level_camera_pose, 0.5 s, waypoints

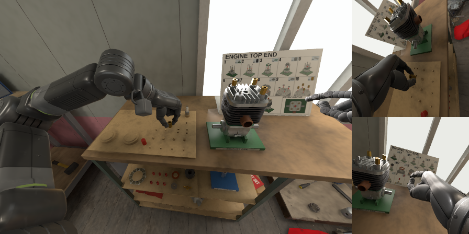R 359 231 233, -32 82 47, 30 -38 87, 0, tips 33 78 94, 29 110 121, 5 40 64, -10 38 59, -22 37 55. L -40 271 299, -6 99 10, -88 0 -48, 3, tips 15 -33 124, 16 -57 126, 7 -45 63, -10 -42 56, -22 -42 51. Base. Head 25 30. Camera 410, -5 64 77, 100 8 0
R590558308468582547530462587000t500500500i500500500m500500500r500500500l500500500 L490568325494599510412500452003t500500500i500500500m500500500r500500500l500500500 B500500500 E500500

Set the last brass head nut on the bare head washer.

Rt500501500r500499500 L513548327490599505455500411000t502487496i502515494l501501501
